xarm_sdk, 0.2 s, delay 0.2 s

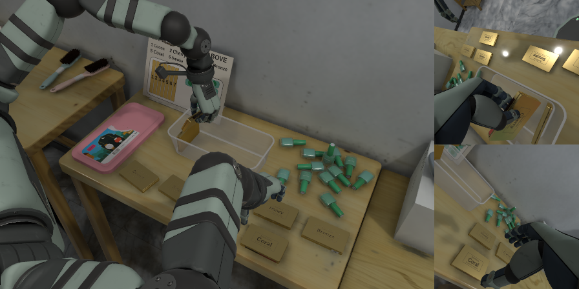R 485 -204 160, 3 0 -100, 95 30 3, 72, tips 13 -3 104, 18 82 105, 3 82 105, -11 82 102. L 523 109 153, -7 46 -89, -17 87 46, 6, tips 13 -29 104, 18 -48 105, 3 -48 106, -10 -47 102. Base. Camera 180 -550 795, 37 60 -71, 85 -53 -1
right.set_servo_cartesian([485.2, -204.0, 159.7, 178.1, 0.5, 107.3])
right.set_gripper_position(762)
right.move_thumb(12.6, -3.3, 104.3)
right.move_index(17.6, 81.5, 105.4)
right.move_middle(2.9, 81.7, 105.3)
right.move_ring(-10.7, 81.8, 102.3)
left.set_servo_cartesian([523.3, 108.6, 152.8, 152.5, 0.8, -169.6])
left.set_gripper_position(68)
left.move_thumb(13.5, -29.0, 103.8)
left.move_index(17.6, -48.3, 105.3)
left.move_middle(3.1, -47.9, 105.5)
left.move_ring(-10.2, -47.1, 101.7)
base.move(0.0, 0.0, 0.0)

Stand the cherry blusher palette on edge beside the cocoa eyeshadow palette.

right.set_servo_cartesian([485.1, -204.0, 159.8, 178.1, 0.5, 107.3])
right.set_gripper_position(769)
right.move_thumb(12.8, -3.7, 104.3)
right.move_index(17.5, 81.7, 105.4)
right.move_middle(3.0, 81.8, 105.3)
right.move_ring(-10.6, 82.0, 102.3)
left.set_servo_cartesian([534.2, 124.3, 150.4, 154.5, -2.1, -157.2])
left.set_gripper_position(0)
left.move_thumb(13.6, -50.0, 94.8)
left.move_index(16.8, -35.1, 99.6)
left.move_middle(3.5, -41.9, 102.9)
left.move_ring(-10.5, -44.9, 100.7)
base.move(0.0, -0.2, 0.0)
